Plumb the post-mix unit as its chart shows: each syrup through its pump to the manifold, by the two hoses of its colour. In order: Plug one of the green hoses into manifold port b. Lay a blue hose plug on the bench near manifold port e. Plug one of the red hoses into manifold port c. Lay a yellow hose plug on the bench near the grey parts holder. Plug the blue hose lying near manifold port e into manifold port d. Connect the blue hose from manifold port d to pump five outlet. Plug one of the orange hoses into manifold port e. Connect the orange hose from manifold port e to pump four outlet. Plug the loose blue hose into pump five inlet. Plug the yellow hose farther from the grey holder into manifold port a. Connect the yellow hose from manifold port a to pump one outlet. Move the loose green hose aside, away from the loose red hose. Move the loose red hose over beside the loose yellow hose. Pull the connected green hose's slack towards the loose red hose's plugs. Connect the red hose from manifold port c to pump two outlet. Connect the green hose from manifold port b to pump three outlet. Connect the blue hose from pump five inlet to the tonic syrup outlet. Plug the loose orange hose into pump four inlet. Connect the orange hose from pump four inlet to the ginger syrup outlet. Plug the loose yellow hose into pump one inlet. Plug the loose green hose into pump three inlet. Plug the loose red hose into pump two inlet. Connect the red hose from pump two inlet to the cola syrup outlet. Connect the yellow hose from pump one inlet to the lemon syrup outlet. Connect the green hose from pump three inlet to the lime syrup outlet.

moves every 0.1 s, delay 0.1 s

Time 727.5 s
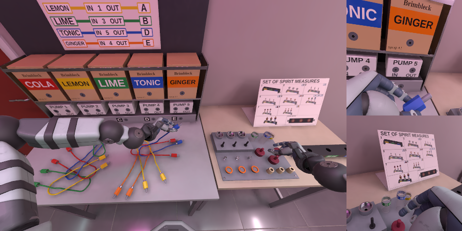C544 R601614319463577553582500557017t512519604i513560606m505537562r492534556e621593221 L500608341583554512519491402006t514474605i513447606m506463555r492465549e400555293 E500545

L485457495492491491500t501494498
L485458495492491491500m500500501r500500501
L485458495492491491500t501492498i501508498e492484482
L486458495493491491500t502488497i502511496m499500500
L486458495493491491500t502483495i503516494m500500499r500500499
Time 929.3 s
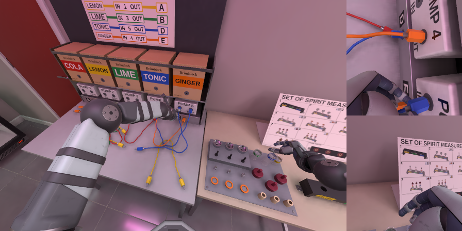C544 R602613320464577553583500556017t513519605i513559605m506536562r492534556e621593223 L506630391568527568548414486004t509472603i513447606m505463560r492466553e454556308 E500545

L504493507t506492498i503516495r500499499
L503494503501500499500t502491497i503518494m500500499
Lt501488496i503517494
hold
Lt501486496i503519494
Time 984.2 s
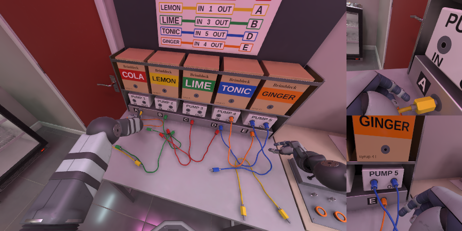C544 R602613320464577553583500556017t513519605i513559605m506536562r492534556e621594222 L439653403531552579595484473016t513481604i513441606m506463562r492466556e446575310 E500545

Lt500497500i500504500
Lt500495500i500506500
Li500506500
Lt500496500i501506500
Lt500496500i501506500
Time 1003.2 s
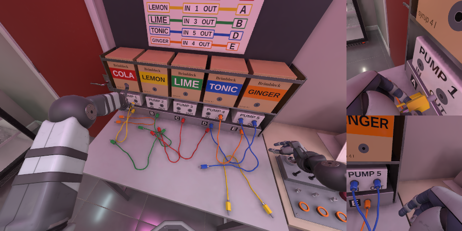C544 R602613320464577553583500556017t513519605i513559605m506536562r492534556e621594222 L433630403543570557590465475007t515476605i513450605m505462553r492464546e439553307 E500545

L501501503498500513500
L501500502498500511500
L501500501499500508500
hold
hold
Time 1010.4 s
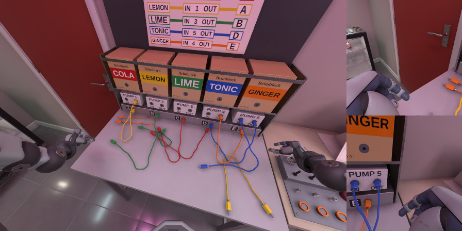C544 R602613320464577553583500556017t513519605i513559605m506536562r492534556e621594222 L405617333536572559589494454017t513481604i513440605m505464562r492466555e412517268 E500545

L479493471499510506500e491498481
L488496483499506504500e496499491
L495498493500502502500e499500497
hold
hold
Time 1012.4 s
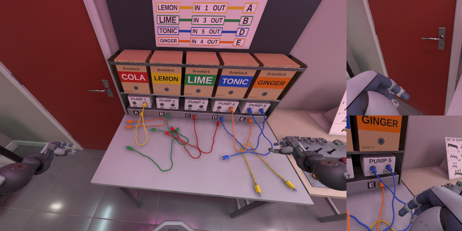C544 R602613320464577553583500556017t513519605i513559605m506536562r492534556e625593225 L396614320537577552581500442017t513481604i513440605m505464562r492466555e409516258 E500545

B498568466
B498568466
B499567467
B499565468
B499563469
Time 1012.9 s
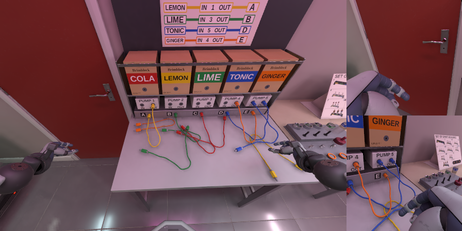C544 R602613320464577553583500556017t513519605i513559605m506536562r492534556e625594225 L396615320537577553581500442017t513481604i513440605m505464562r492466555e410516258 E500545

B498559471
B498555473
B498551475
B499544478
B499538481
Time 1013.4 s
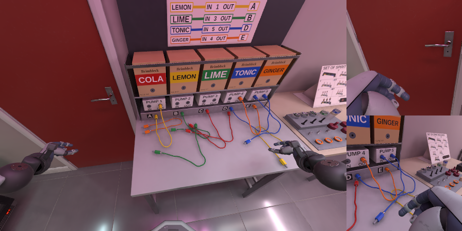C544 R602613320464577553583500556017t513519605i513559605m506536562r492534556e625594224 L396615320537576553581500442017t513481604i513440605m505464562r492466555e409515258 E500545

B499532484
B499526487
B499518491
B500510495
hold
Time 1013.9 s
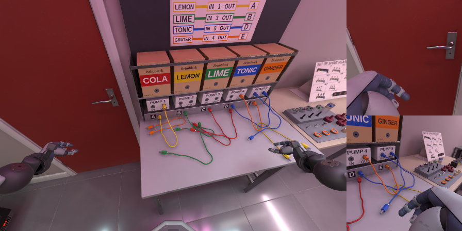C544 R602613320464577553583500556017t513519605i513559605m506536562r492534556e622594223 L396615320537576552581500442017t513481604i513440605m505464562r492466555e407515259 E500545

hold
hold
hold
hold
R486503505500502500500t500501500e506482509
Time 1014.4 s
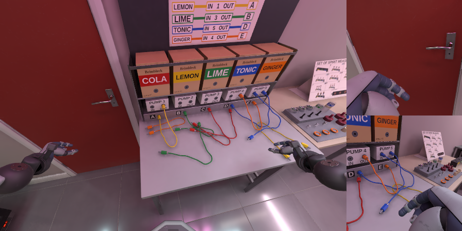C544 R602614320464577553583500556017t513519605i513559605m506536562r492534556e621594223 L396614320537577552581500442017t513481604i513440605m505464562r492466555e406515258 E500545

R474509513500504499500t500503500i500498500e510464526
R466513518499505499500t501513497i501489497m500500498r500500498e510455547
R464514520499506500500t500502500i500499500m499500500r500500499e502448564
R464514520500506500500t499497500i499503501e491444575
R464515518500506500500t499494501m500500501r500500501e475446582
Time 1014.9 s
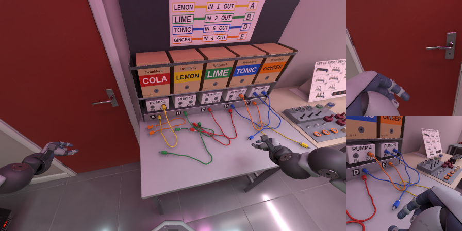C544 R587620329469578555587500549008t513525604i514555604m505536562r492534555e624575241 L396615320537577552581500442017t513481604i513440605m505464562r492466555e406515259 E500545

R465514517500507499500e458453588
R465514518500507499500
R462515519500507500500
R460517521499508500500
R456520523499509500500e411483554
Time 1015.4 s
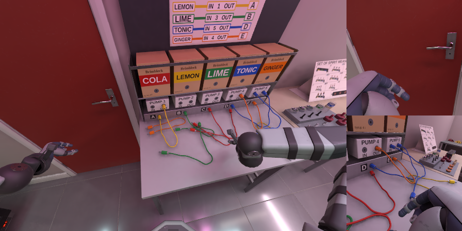C544 R568629339476578557592500538015t512520604i513559606m505536562r492534555e602554285 L396615320537577552581500442017t513481604i513440605m505464562r492466555e407515258 E500545

R454521524499509499500e405487541
R455521523500509499500e411497527
R457523521499509500500e420507516
R464527517499508500500e430514508
R473527514499506500500e442516502
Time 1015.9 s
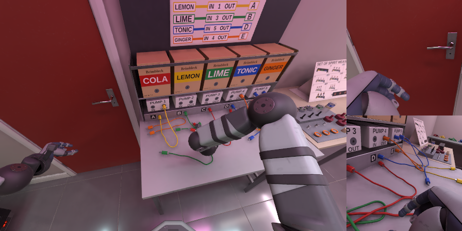C544 R545641352487579559598500522015t512520604i513559606m505536562r492534556e556550305 L396615320537577552581500442017t513481604i513440605m505464562r492466555e407515258 E500545

R482522509500504500500e460516500
R489514505500503500500
R496507501
hold
hold
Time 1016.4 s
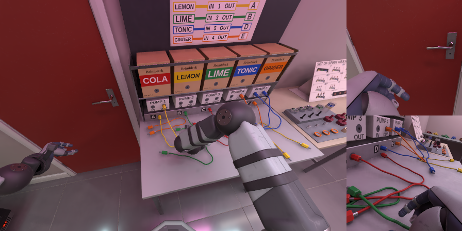C544 R538650356491580559599500516015t512520604i513559606m505536562r492534556e537557305 L396615320537577552581500442017t513481604i513440605m505464562r492466555e407515258 E500545

hold
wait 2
R502499500
hold
R502499499
hold
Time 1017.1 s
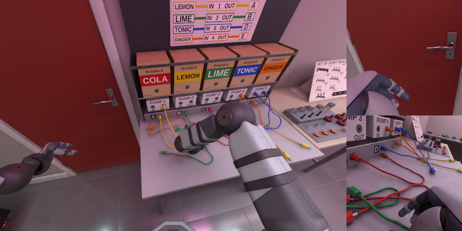C544 R538650356491580559599500516015t512520604i513559606m505536562r492534556e538557306 L396615320537577552581500442017t513481604i513440605m505464562r492466555e407515258 E500545

hold
R505502508
R508506516
R509510519
R508514517
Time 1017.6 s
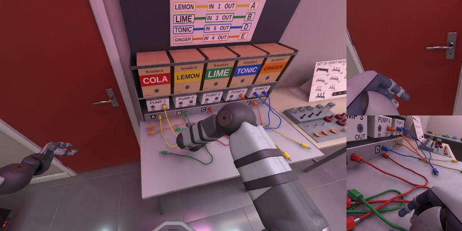C544 R540652361491580559599500516015t512520604i513559606m505536562r492534556e539559306 L396615320537576553581500442017t513481604i513440605m505464562r492466555e407515258 E500545

R505515510
R502514503
R501511499
R501508498
hold
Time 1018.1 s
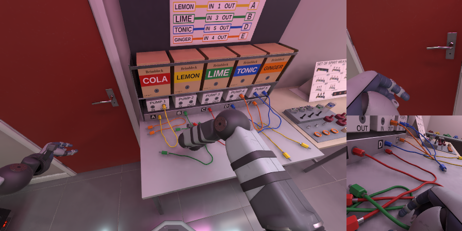C544 R542659365491580560599499516015t513521604i513559606m505536562r492534556e539566307 L396615320537576553581500442017t513481604i513440605m505464562r492466555e407515258 E500545

hold
R501504499499501501500t498499500
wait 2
Rt498501500i499498500
Rt499504500i500495500
hold
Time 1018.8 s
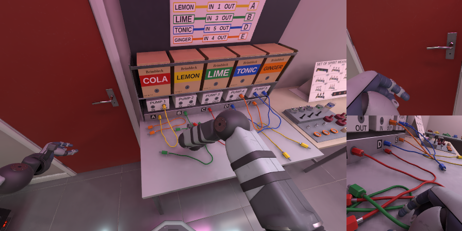C544 R542659366491579560599500516015t514520604i513558605m505536562r492534556e539567308 L396615320537576553581500442017t513481604i513440605m505464562r492466555e407515259 E500545

Rt499505500i500494500
Rt499504500i500493500
Rt499504500
Rt499504500i500491499
Rt499504500i500490499
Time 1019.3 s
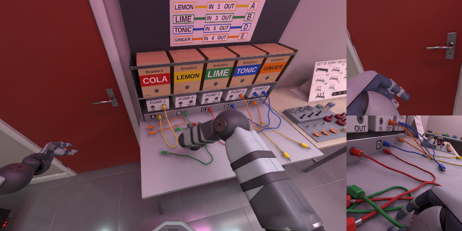C544 R542659366491579560599499515007t514526604i513554607m505536562r492534556e539567308 L396615320537577553581500442017t513481604i513440605m505464562r492466555e407515258 E500545

Rt499504500
Rt499504500i501492499
Rt499505500i501492498
Rt498505500i501493498
Rt498505500i501494498
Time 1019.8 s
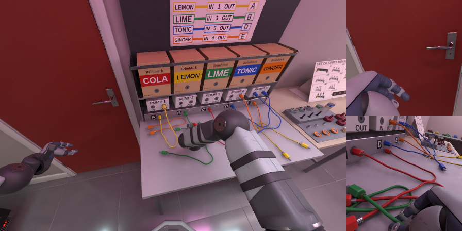C544 R542659366491579560599500516000t515531605i514544606m505536562r492534556e539567308 L396615320537576553581500442017t513481604i513440605m505464562r492466555e407515258 E500545

Ri501497499
Rt499513495i502486495m500500499r500500499
Rt501525488i505474487m500500497r500500497
R502503499t503534480i508466478
R501498499m500500497
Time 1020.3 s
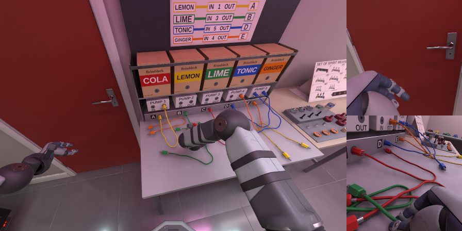C544 R542659366490579560599500516000t515532605i514543605m505537561r492534554e539567308 L396615320537576553581500442017t513481604i513440605m505464562r492466555e407515259 E500545

R501491499m500500497r500500498
R501485500t502531483i507470481r500500498
R501485498499500500500t501523489i505477488m500500497r500500498
R500490498t499517493i503483492r500500498
Rm500500498r500500498
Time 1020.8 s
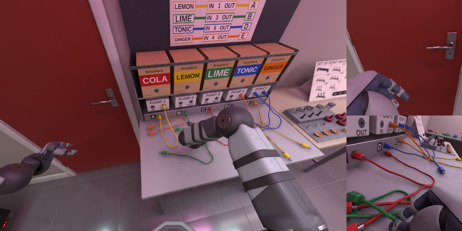C544 R542654365490580559599500516000t515533605i514542605m505537557r492534551e540562307 L396615320537577552581500442017t513481604i513440605m505464562r492466555e407515257 E500545

Rm500500498r500500498
Rr500501498
Rm500501498
hold
Rr500501499
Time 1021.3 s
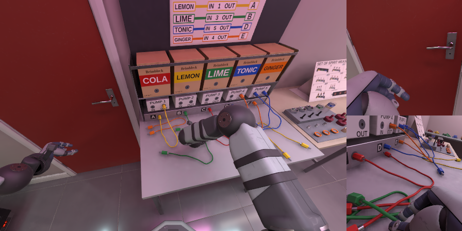C544 R541654365490581558599501516000t515532605i515543605m505537554r492534548e540561307 L396615320537577552581500442017t513481604i513440605m505464562r492466555e407515258 E500545

hold
hold
R499491494501494500500r500501500
R496481489502489500500
R494474485502485500500t499519492i503481491
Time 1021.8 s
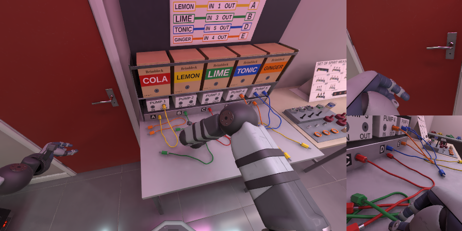C544 R541651364487580559598500521000t515532605i515543605m505538553r492536547e540560306 L396615320537577552581500442017t513481604i513440605m505464562r492466555e407515257 E500545

R492471482502482501500t499517493i502483492
R489473480501481501500i503483492
R486478479501481501500
R483484477500481502500
R481490476500481502500
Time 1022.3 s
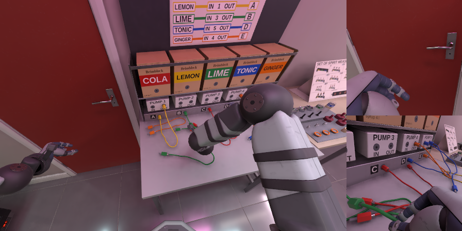C544 R535639355470578554587500549000t515532605i514542605m505538553r492536547e546543302 L396615320537576553581500442017t513481604i513440605m505464562r492466555e407515258 E500545

R479494475499481502500
R478496473499481502500
R477497473499481502500t500519492i504482491
R476498473498480501500t499517493i503483492
R477500473498480501500t500519493i504482492
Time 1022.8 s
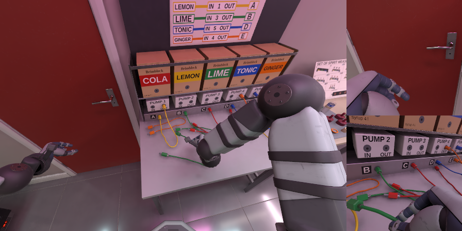C544 R520635340449578537562503579000t515533605i514542605m505538553r492536547e552536298 L396615320537577552581500442017t513481604i513440605m505464562r492466555e407515258 E500545

R477504473498481500500
R479512475497483498500t500522490i504478489
R480519478497484497500t500521491i504480490
R483525481497486495500t499518493i503483492
R486529484498488494500
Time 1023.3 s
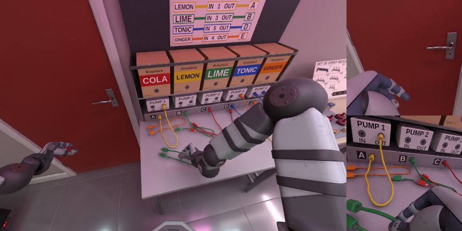C544 R509640328443580517536506593000t515532605i514542605m505538553r492536547e556538299 L396615320537577552581500442017t513481604i513440605m505464562r492466555e407515258 E500545

R487531485498488493500
R489529486499489493500
R491523488499492495500
R494516491499495497500
R498508495500497498500
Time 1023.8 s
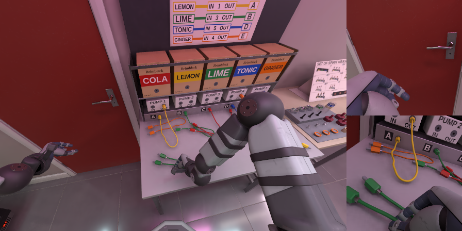C544 R502657320451587503516506599000t515533605i515543605m505538553r492536547e549550305 L396615320537577552581500442017t513481604i513440605m505464562r492466555e407515258 E500545

R500502498
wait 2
Rt499515494i502485494m500500501
Rt498504497i500497498m500499504r500499503
Rt497492499i498511500m500499507r500498506
Rt497489499i498516500m500501506r500499506
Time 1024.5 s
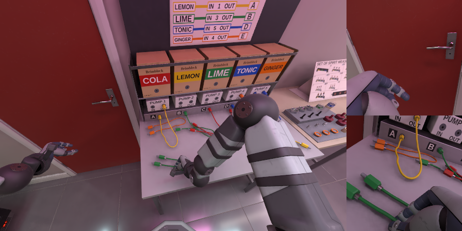C544 R501658319452588502514505599000t516531605i515542605m505537554r492536548e547552305 L396615320537577552581500442017t513481604i513440605m505464562r492466555e407515258 E500545

Rt497488500i498518499m500500505r500499505
Rt499493500i499510499m500500502r500499503
Ri500503500m500500501
Rm500500501
R501493499
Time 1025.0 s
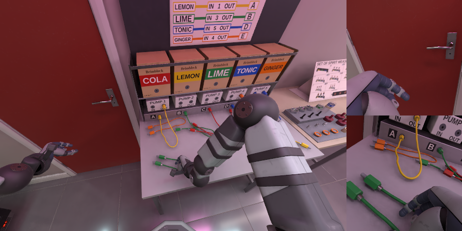C544 R502658319452588502514505599016t512520604i512559605m506537561r492534555e547552305 L396615320537577552581500442017t513481604i513440605m505464562r492466555e407515258 E500545

R501482499
R503471499
R507462501500501500500
R518467505500504500500
R535482512501508501500
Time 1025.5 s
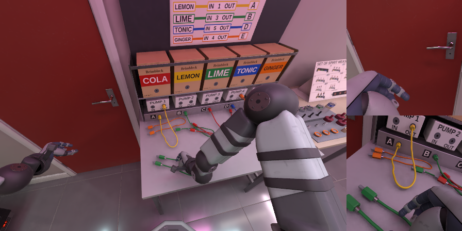C544 R503647320452588503515505599016t512519604i513559605m506537562r492534555e550540300 L396615320537577552581500442017t513481604i513440605m505464562r492466555e407515258 E500545

R547495518501510502500
R554499521502512502500
R556500521502513501500
R555499520502514501500
R554497520503515501500
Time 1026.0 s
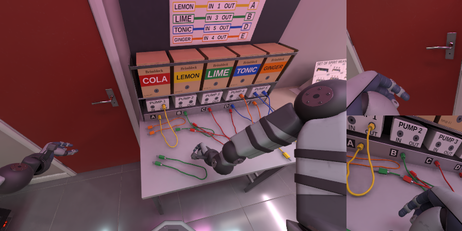C544 R527642330452587514534503594016t512519604i513559605m506537562r492534555e573538295 L396615320537577552581500442017t513481604i513440605m505464562r492466555e406515258 E500545

R554497520503515500500
R554499521503515500500
R553501521502514501500
R548508519502514501500
R541517515503513500500
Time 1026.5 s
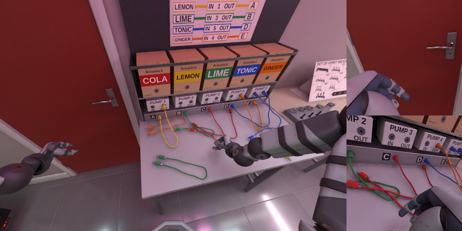C544 R553641341457585529556500583016t512519604i513559605m506537562r492534555e590540287 L396615320537576553581500442017t513481604i513440605m505464562r492466555e407515258 E500545

R530521510502510500500
R519518507501507500500
R510512503501504499500
hold
hold
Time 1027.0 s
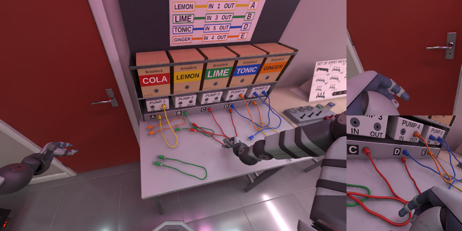C544 R571650348462584539570498571016t512519604i513559605m506537562r492534555e594548289 L396615320537577552581500442017t513481604i513440605m505464562r492466555e406515258 E500545

hold
hold
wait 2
R500500499
R499500499
hold
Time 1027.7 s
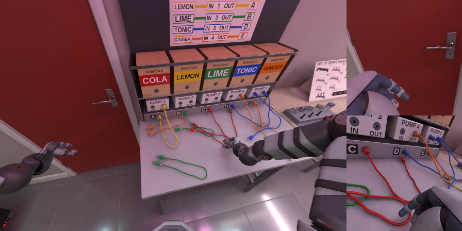C544 R571650348463584540570497571016t512519604i513559605m506537562r492534555e593548289 L396615320537577552581500442017t513481604i513440605m505464562r492466555e406515258 E500545

hold
hold
R499502508
R498505516
R497509519
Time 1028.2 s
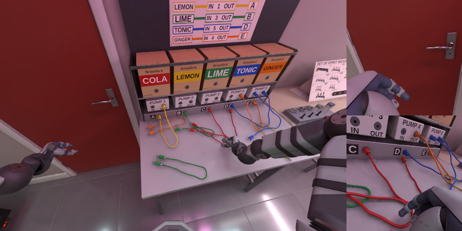C544 R570651349463584540570497571016t512519604i513559605m506537562r492534555e593549291 L396615320537577553581500442017t513481604i513440605m505464562r492466555e406515258 E500545

R496513516500500501500
R498514509
R500514502
R501510499
R500507498
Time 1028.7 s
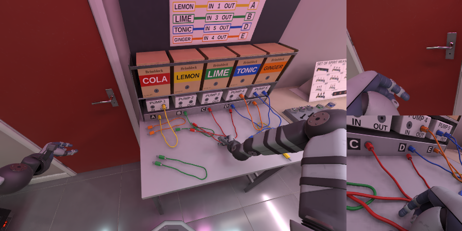C544 R569658356462584540570498571016t513520604i513559605m506537562r492534555e589555295 L396615320537577552581500442017t513481604i513440605m505464562r492466555e407515258 E500545

hold
Rt499507499i500492498
Rt500517496i502482495m500500498r500500498
Rt501526491i504474490m500500497
Rt501524490i504479490r500500497
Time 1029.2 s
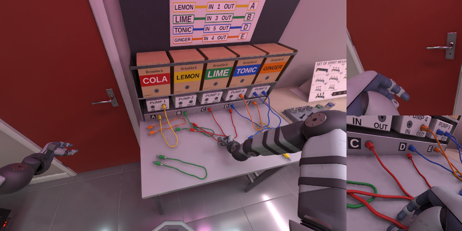C544 R569659357462583540570498571000t516529602i514547602m506537561r492534554e589557296 L396615320537576553581500442017t513481604i513440605m505464562r492466555e407516259 E500545

Rt501522490i504481490m500500497
R502501499i504481490r500500498
R502496499500501499500t501522489i504480490m500500497r500500498
R502490499t501523488i505479488r500500498
R501485500t501522490i504480490m500500497r500500498
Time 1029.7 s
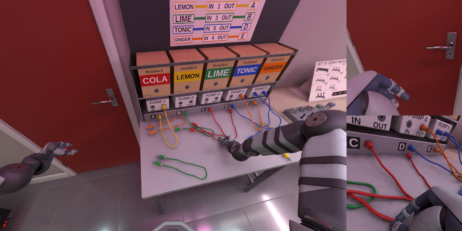C544 R569658356463584540571498570000t516533602i514545602m506537556r492534551e589556296 L396615320537577552581500442017t513481604i513440605m505464562r492466555e407515258 E500545

R501485499500500499500t499515494i502487494r500500498
R500491498t498509497i501492497m500500498r500501498
Rt498510497i500491497m500501498
R500499499r500501499
hold
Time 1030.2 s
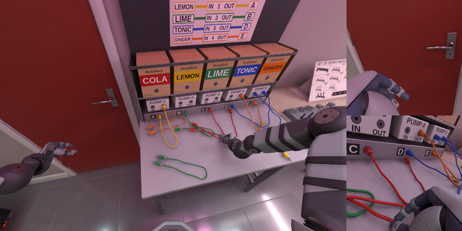C544 R569654356464584540571497570000t515532603i515544603m506538553r492534548e589552294 L396615320537576553581500442017t513481604i513440605m505464562r492466555e407515258 E500545

Rt499512496i501490496r500501499
hold
hold
R503492492502498500500r499501500
R506484484503496501500t498513495i500489495
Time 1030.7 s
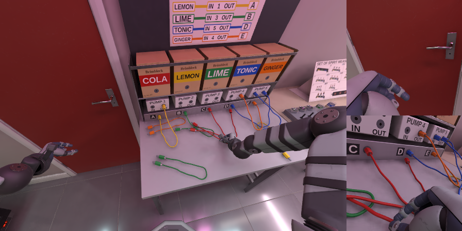C544 R569653356464584540571497571000t516532604i516544604m506538553r492536547e589552294 L396615320537577552581500442017t513481604i513440605m505464562r492466555e407515258 E500545

R510478477503495501500e523486476
R513477472504495501500
R515479469503494502500i502489496
R516482468501494503500t501516493i503486494
R517486467499495504500t501519492i503483492
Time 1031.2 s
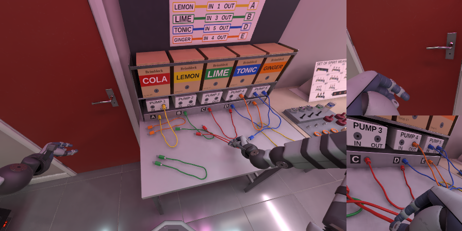C544 R575643344459581541565494576000t514532604i514544604m506538553r491536547e601545280 L396615320537576553581500442017t513481604i513440605m505464562r492466555e406515258 E500545

R518490467498495504500t500514495i502489495r500500499
R520493469497494504500
R524495472498494504500
R531498480499493504500e506496481
R537501488500492503500i502488495e502499494
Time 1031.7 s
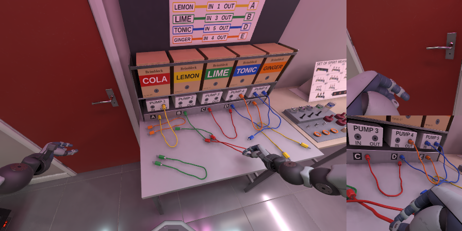C544 R587638326449579534556501583000t514533604i514544604m506538553r491536546e611540261 L396615320537577553581500442017t513481604i513440605m505464562r492466555e406515258 E500545

R539503496501491501500e504506499
R539505501502491501500
R540506503502492501500t500514494
R539506503502492501500
R538508504502492500500
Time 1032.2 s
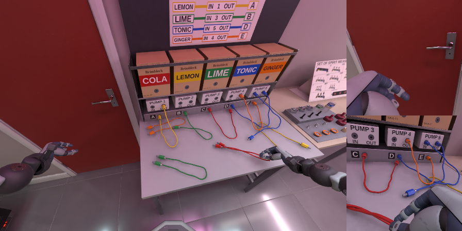C544 R606640325443577527542500591000t514532604i514543604m506538553r491536546e615545258 L396615320537577552581500442017t513481604i513440605m505464562r492466555e406516258 E500545

R536511505502493499500t500516494i502486494
R533516507501495497500
R530521508500497495500t500520492i502484492
R527525508499499492500t498524489i499482490
R523526508499500491500t499527487i501479487
